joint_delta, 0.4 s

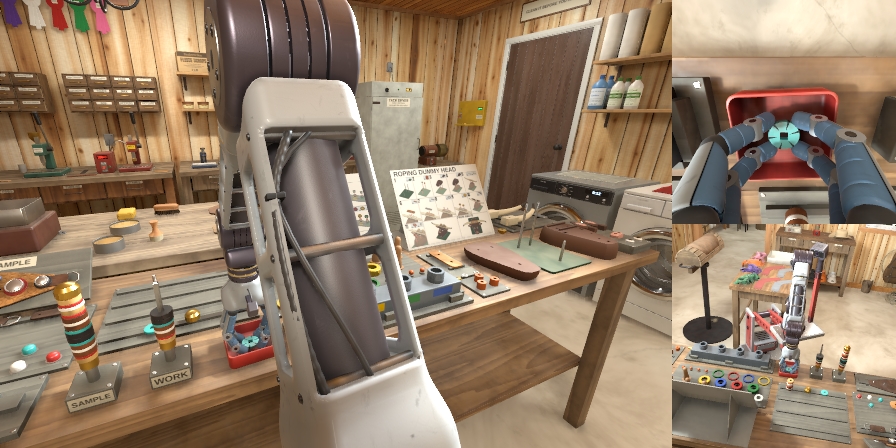R joints 31 24 111 1 46 -90, 742 -261 20, 0 1 -100, 53 85 1, 17, tips 19 -17 146, 18 16 146, -18 16 146, -18 -16 146. Torso joints 313. Base. Camera 291 112 468, 51 -80 -33, -84 -54 0

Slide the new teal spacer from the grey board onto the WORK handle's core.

R500500500500500500506t500498500i500503500m500504500r500496500 B500500500
